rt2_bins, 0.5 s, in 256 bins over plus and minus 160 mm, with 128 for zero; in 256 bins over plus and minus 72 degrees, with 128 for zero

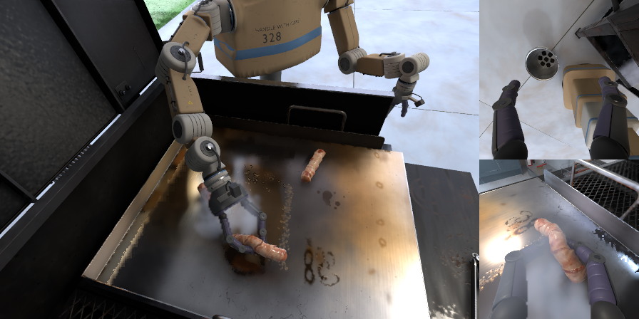R 696 -493 247, 83 9 -54, 11 -99 0, 17, tips 0 -21 147, 0 13 147. L 452 279 112, 0 0 -100, 0 -100 0, 126, tips 0 75 146, 0 -74 147. Camera 944 -624 806, -64 29 -71, 47 88 -6

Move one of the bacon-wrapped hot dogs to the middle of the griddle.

0 127 129 130 128 128 128 250 128 128 128 128 128 128 128 128 128 128 128 128 0 128 128 128 128 128 128
